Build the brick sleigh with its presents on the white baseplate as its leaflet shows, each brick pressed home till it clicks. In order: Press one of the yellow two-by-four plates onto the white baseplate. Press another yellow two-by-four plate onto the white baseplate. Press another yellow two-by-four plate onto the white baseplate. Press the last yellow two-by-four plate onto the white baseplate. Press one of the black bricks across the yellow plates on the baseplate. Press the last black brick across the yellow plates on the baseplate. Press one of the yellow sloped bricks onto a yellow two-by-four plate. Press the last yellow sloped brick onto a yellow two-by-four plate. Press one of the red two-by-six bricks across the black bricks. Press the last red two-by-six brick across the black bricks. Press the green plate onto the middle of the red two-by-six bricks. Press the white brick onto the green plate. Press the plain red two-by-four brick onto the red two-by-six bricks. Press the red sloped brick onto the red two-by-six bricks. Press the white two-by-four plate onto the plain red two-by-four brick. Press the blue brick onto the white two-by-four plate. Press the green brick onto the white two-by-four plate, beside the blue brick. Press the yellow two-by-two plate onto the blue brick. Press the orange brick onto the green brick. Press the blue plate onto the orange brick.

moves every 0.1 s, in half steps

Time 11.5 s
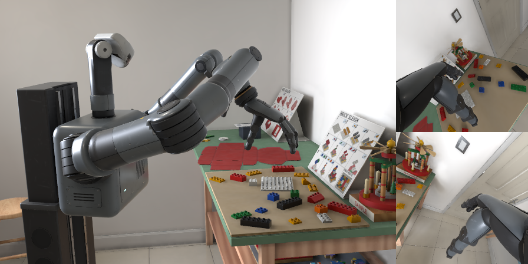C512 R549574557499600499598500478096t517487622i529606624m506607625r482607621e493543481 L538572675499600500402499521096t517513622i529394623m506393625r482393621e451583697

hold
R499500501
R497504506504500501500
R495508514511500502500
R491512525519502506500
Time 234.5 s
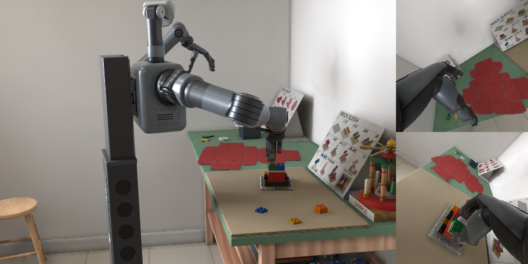C512 R570624702498600500510500599044t517516623i526577625m506577624r487540566e537555597 L503544838499600500404499472096t517513622i529394623m506393625r482393621e416555816

hold
Rm500500501
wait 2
Rt500497501i500504501m500496498
Rt500488502i501513502m500483488
Rt500478500i502522500m500470470
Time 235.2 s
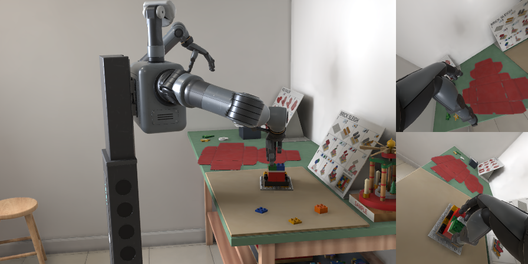C512 R570624702498600500510500599050t517508625i527587626m506564616r487540566e537555597 L503544838499600500404499472096t517513622i529394623m506393625r482393621e416555816

Rt500476498i502522498m500473462
Rt500483497m500486469
Rm500499483
Rm500500491
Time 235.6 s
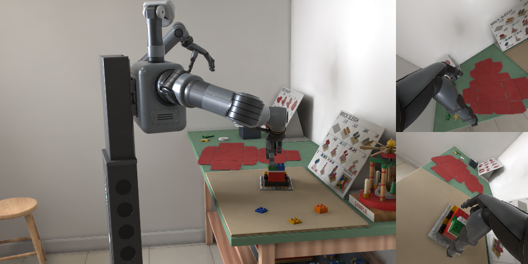C512 R570624702498600500510500599071t517488622i529605624m506545579r487540566e537555597 L503544838499600500404499472096t517513622i529394623m506393625r482393621e416555816

Rm500500495
R501500499m500499497
R505500488500498500500
R514500472500496500500t501502501i500498501
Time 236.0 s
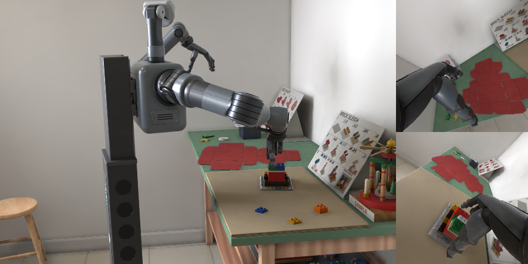C512 R571624700498600500509500600070t517487622i529605624m506544575r487540566e536555597 L503544838499600500404499472096t517513622i529394623m506393625r482393621e416555816

R526500450500494500500t500507502i499492501
R534500429500494500500t500511502i499489501
R535500416503492500500t500510501i499488499
R532500413503490500500t500510498i499489494
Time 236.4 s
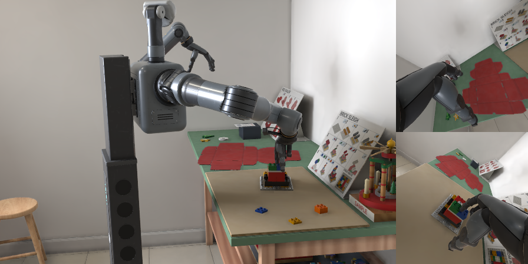C512 R578624684499600502504498600051t517499624i528590624m506544575r487540566e532549592 L503544838499600500404499472096t517513622i529394623m506393625r482393621e416555816

R528502412500490500500t500509493i499488487
R526504411500490500500t500511488i499489486
R519508413500490500500t500512486i500495492
R515514411500492500500t500507491i500497496e479480484
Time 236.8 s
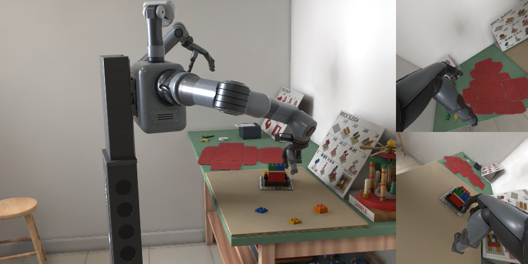C512 R583626665499600502497498600030t517514611i527578610m506544575r487540566e526544587 L503544838499600500404499472096t517513622i529394623m506393625r482393621e416555816

R511522410500492500500t500503495i500498498
R505528408500490500500t500500501i500498499
R499536408500490500500t500510498i499490497m500500498r500500498
R496540408500490500500t500504499i500497500m500500499r500500499
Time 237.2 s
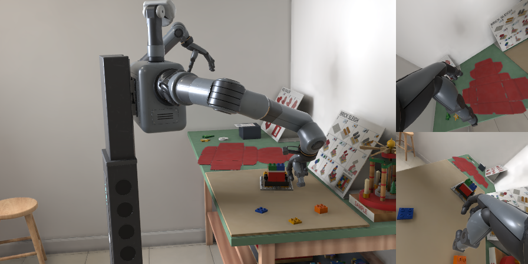C512 R584632645499600503490497599021t517520608i526571607m506544574r487540565e522543585 L503544838499600500404499472096t517513622i529394623m506393625r482393621e416555816

R491544408500490500500t501508497i500494498m500500497r500500498
R488546409500492500500t500496500i500505502m500500501r500500501
R484542413500492500500r500500502
R482536422500492500500
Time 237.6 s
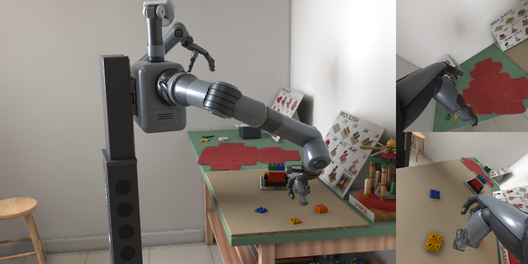C512 R581642623499600504483496598025t517518608i527575609m506544574r487540567e518546583 L503544838499600500404499472096t517513622i529394623m506393625r482393621e416555816

R484528437500494500500i500502500m500500501e494506497
R486520453500496500500e500502500
R490514467500496500500
R495508479
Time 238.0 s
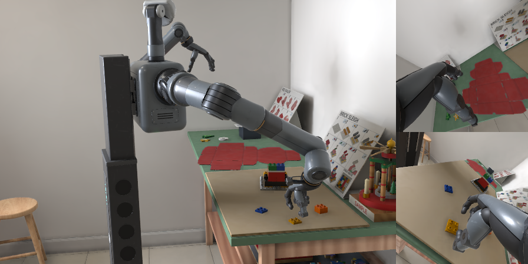C512 R578646616499600504480495598026t517517608i527575609m506544575r487540567e518546583 L503544838499600500404499472096t517513622i529394623m506393625r482393621e416555816

R497504492
hold
R500500500
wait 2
R499506499
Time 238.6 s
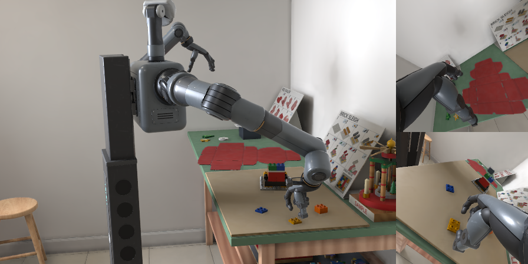C512 R578646615499600504480496598026t517517608i527575609m506544575r487540567e518546583 L503544838499600500404499472096t517513622i529394623m506393625r482393621e416555816

R496514499499498501500
R496526499
R499532499t500503500i500497500
R500528500t500505500i499495500
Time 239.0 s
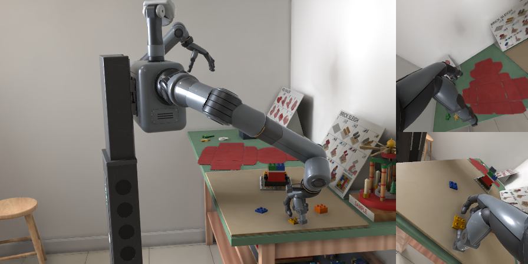C512 R578652615498600503479496598024t517519608i526574609m506544575r487540567e519550584 L503544838499600500404499472096t517513622i529394623m506393625r482393621e416555816

R500518500
R500510500t500503500i499495500
Ri500495500
Rt500502500i500495500
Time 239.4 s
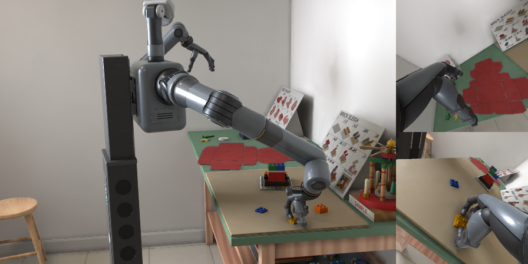C512 R578653615498600503479497598017t517522607i526567609m506544575r487540567e519552584 L503544838499600500404499472096t517513622i529394623m506393625r482393621e416555816

Rt500503500i499495500
Rt500499500i500499499
Rt500501500i500498499m500500498r500500498
Rm500500497r500500497
Rt500502500m500500497r500500497
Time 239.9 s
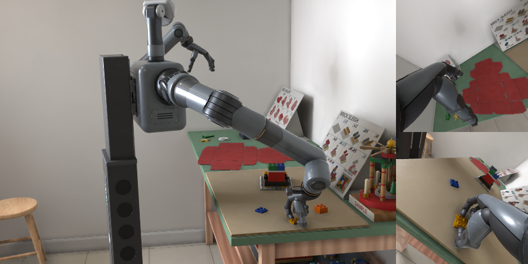C512 R578653615498600503479497598016t517523607i526566609m506544573r487540565e519552584 L503544838499600500404499472096t517513622i529394623m506393625r482393621e416555816

Rt500502500i500497499m500500497r500500497
R499502501t500502500m500500497r500500497
Rm500500497
R499500501r500501498
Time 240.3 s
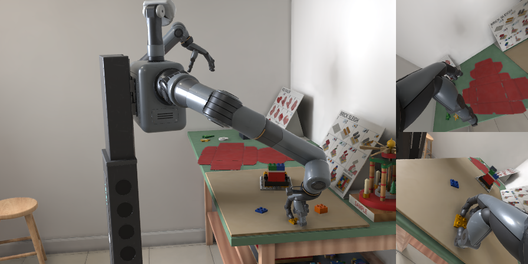C512 R578653615498600503479496598015t517524608i526566609m506544569r487540561e519552584 L503544838499600500404499472096t517513622i529394623m506393625r482393621e416555816

R499498501
R500494500
R500486500
R500474500
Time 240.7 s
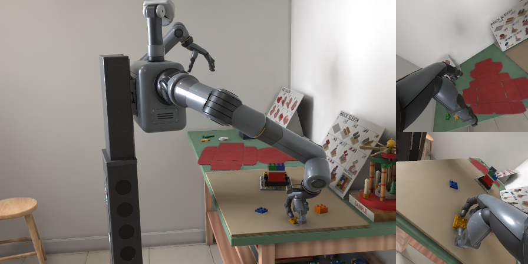C512 R578651615498600503479496598014t517524608i526566609m506544568r487541560e519550584 L503544838499600500404499472096t517513622i529394623m506393625r482393621e416555816

R500460500
R499444501
R499432501
R499428507
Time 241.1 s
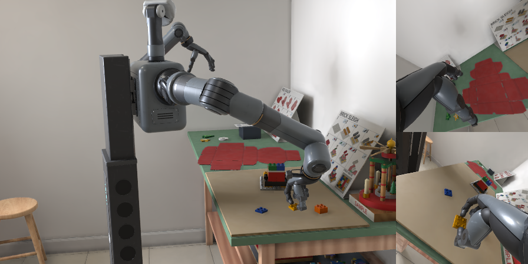C512 R578638615498600503480496598014t517524608i526566609m506544568r487541560e516542582 L503544838499600500404499472096t517513622i529394623m506393625r482393621e416555816

R501428520501502501500
R501440547501508501500
R501454574500512500500
R502468593500516500500
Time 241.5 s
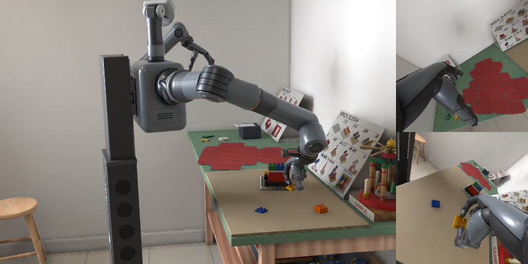C512 R578626627498600503486496599014t517524608i526566609m506544568r487541560e514533581 L503544838499600500404499472096t517513622i529394623m506393625r482393621e416555816

R504480600500518500500
R504490600500518500500
R503496602501518499500e516510506
R503500602501518499500e522516509
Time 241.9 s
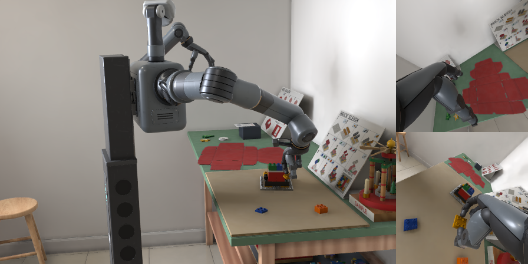C512 R579624650499600503500497600014t517524608i526566609m506544568r487541560e516534582 L503544838499600500404499472096t517513622i529394623m506393625r482393621e416555816

R504500603501518499500
R503500602500518500500
R503500602500518500500
R503500602501518499500
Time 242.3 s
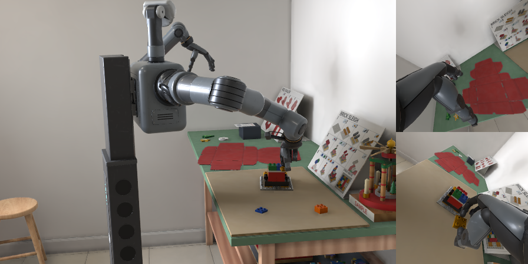C512 R579624672499600503513497599014t517524608i526566609m506544568r487541560e523541585 L503544838499600500404499472096t517513622i529394623m506393625r482393621e416555816

R503500602501518499500
R504500598500516500500
R503500589500516500500
R503500575501514499500
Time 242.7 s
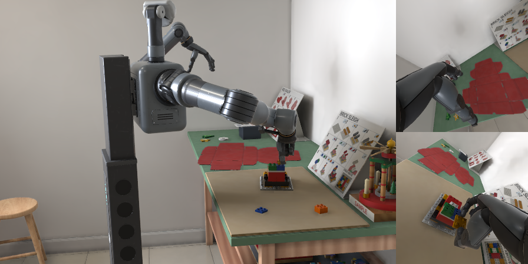C512 R580624693500600503525497597014t517524608i526566609m506544568r487541560e532552592 L503544838499600500404499472096t517513622i529394623m506393625r482393621e416555816

R502502558501512499500
R501504538500508500500
R500508521500504500500
R502506510
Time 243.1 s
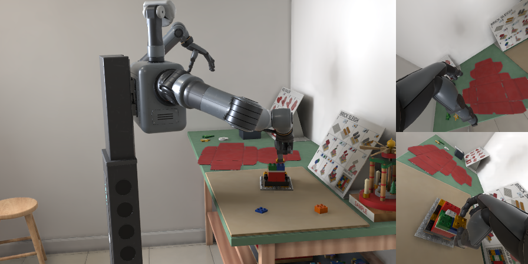C512 R580625701500600503529497596014t517524608i526566609m506544568r487541560e535558597 L503544838499600500404499472096t517513622i529394623m506393625r482393621e416555816

hold
hold
hold
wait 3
R501504499499498507500
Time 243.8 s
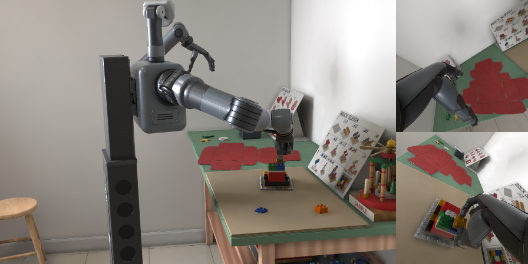C512 R580625701500600503529497596014t517524608i526566609m506544568r487541560e535559597 L503544838499600500404499472096t517513622i529394623m506393625r482393621e416555816

R503506497498496514500
R503506497499496516500
R501506499501498511500e510492509
R501504501500498506500
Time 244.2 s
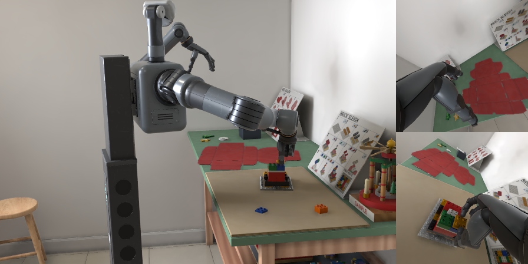C512 R580627700490599502527500596014t517524608i526566609m506544568r487541560e538558599 L504544838499600500404499472096t517513622i529394623m506393625r482393621e416555816

R501506501
R500508503
R501508501
hold
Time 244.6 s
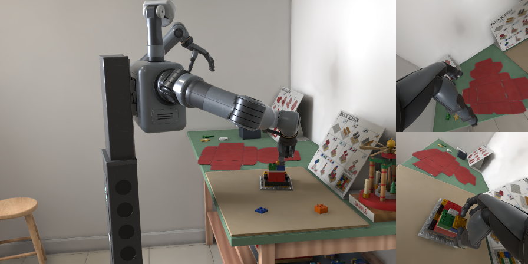C512 R580628701489599502527501596014t517524608i526566609m506544568r487541560e538558600 L503544838499600500404499472096t517513622i529394623m506393625r482393621e416555816

R501504499
hold
R500504500
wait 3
R500502500i500499500
R500500500t501500500i500499500
R500498500t500499500i500501500
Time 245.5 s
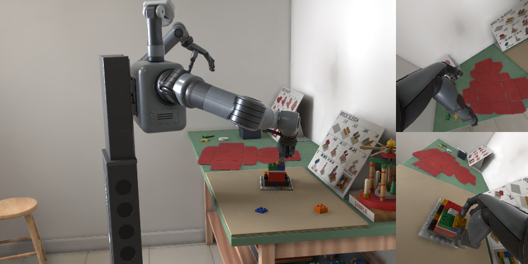C512 R580628701489599502527501596015t517524608i526566609m506544568r487541560e538558600 L503544838499600500404499472096t517513622i529394623m506393625r482393621e416555816

Rt500498500i500502500
R500496500t500497500i501504500
R501492499t500502500i500497500m500500507r500499506
R501488499t500510500
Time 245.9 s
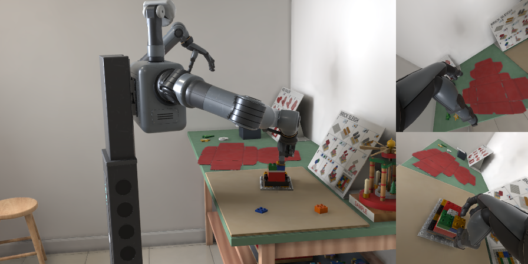C512 R581627701490599502527501596015t517523608i526566609m506544572r487540564e538558600 L503544838499600500404499472096t517513622i529394623m506393625r482393621e416555816

R500488500t500512500m500500505
R499490501497500495500t500509500i499495500
R497492500495500488500
R497496500496500486500t500498500i499495500
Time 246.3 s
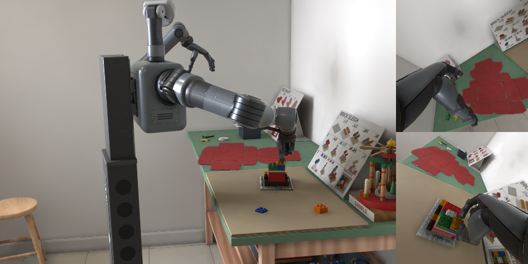C512 R581625701495600500527501596002t517534608i525560609m506544575r487540566e538557599 L503544838499600500404499472096t517513622i529394623m506393625r482393621e416555816

R497500500497500489500t500498500i500497500
Rt500501500
R500502500t500501499i500498499m500500499
R500506500t500502499i500501500m500500499
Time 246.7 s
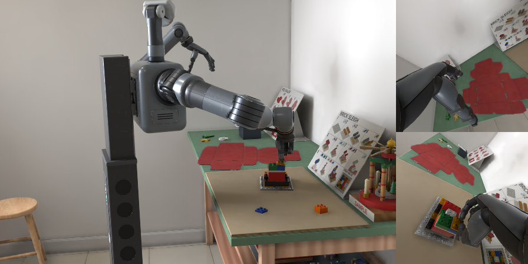C512 R581625701499600499527501596001t517533608i525557608m506544575r487540566e538557599 L503544838499600500404499472096t517513622i529394623m506393625r482393621e416555816

R500508500t500501500i500501500m500501500
R500512500m500500501
R500516500
R500522500
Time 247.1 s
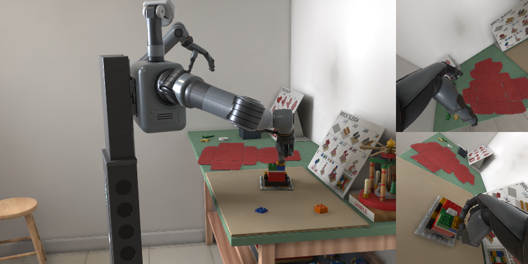C512 R581627701499600499527501596000t517534607i525558608m506544575r487540566e538558599 L503544838499600500404499472096t517513622i529394623m506393625r482393621e416555816

R499530499i500500501
R499534499
R500538497t500502500i500499500m500500498r500500499
R500540497t501504500i500498500m500500497r500500497
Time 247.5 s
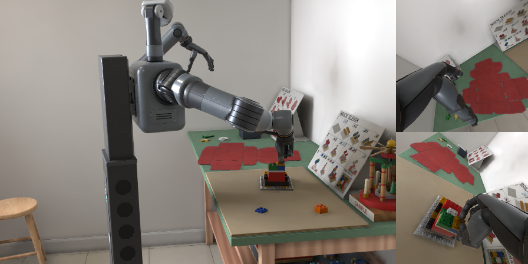C512 R581628701501600500527500596000t517533605i525557606m506544574r487540566e538559600 L502543837500600500404500472096t517513622i529394623m506393625r482393621e416555816

Rm500500497
Rt500503502m500500497r500500497
Rm500500497r500500497
hold
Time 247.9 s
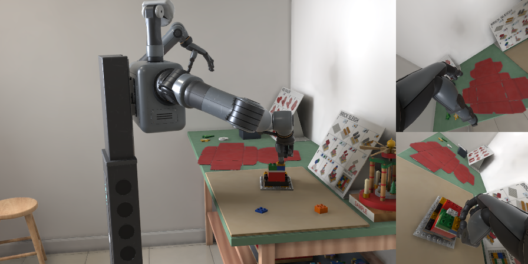C512 R581628702500600500527500596000t519538603i525554604m506544570r487540562e538560600 L503544838500600500404499472096t517513622i529394623m506393625r482393621e416555816

Rm500500497r500500497
hold
R498532490m500500497r500501498
R498530490
R498518490t498496504i500504504m500500501r500500501
R497502489t498492504i500507504m500500505r500499505 L507500498
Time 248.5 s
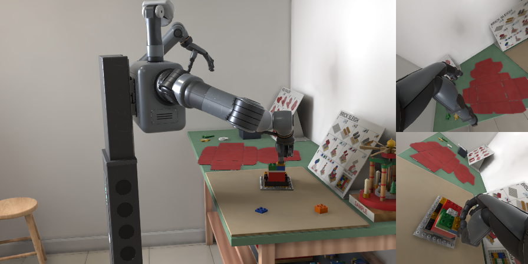C512 R581628702500600500527501596000t519539603i525555605m506544567r487541559e538560600 L503544838499600500404499472096t517513622i529394623m506393625r482393621e416555816

R498486490t498489504i501509504m500500506r500498507
R498474493t499490503i501509503m500500506r500500506
R500474500501500499500
R499484501i500501501 L496500502
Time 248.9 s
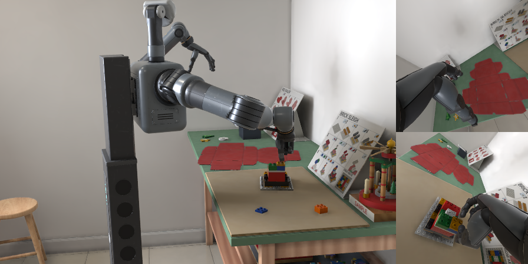C512 R580624700499600499527501596009t517528607i526565609m506544574r487540566e537557599 L504543837499600500404499472096t517513622i529394623m506393625r482393621e416555816

R499492501
hold
hold
hold
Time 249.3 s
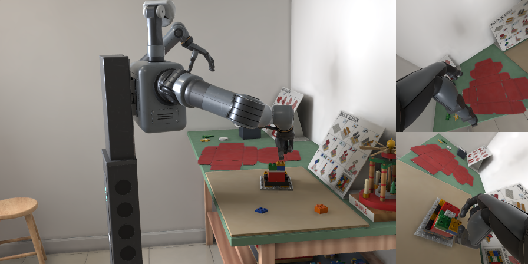C512 R580623701499600499527501596009t517528607i525564609m506544575r487541567e537556598 L503544838499600500404499472096t517513622i529394623m506393625r482393621e416555816

R500500500 L500500500
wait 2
Rt500497504i500505505m500500504
Rt499487513i501517514m500505523
Rt499471516i503532515m500529543
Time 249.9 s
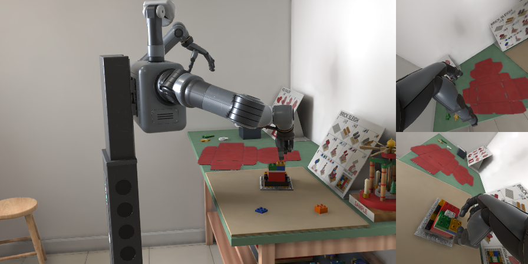C512 R580623701499600499527501596017t517524613i526571617m506544583r487541567e537556599 L503544838499600500404499472096t517513622i529394623m506393625r482393621e416555816

Rt500467510i503532508m500552542
Rt501474501i502522499m500554523
Rt501486497m500533505
Rm500516500
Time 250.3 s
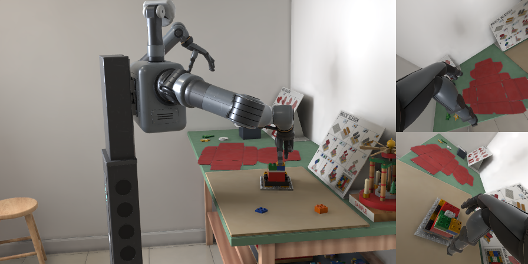C512 R580623701499600499527501596096t517489623i529605624m506600625r487541567e537556599 L503544838499600500404499472096t517513622i529394623m506393625r482393621e416555816

hold
Ri500501500
R500498500
R501492496
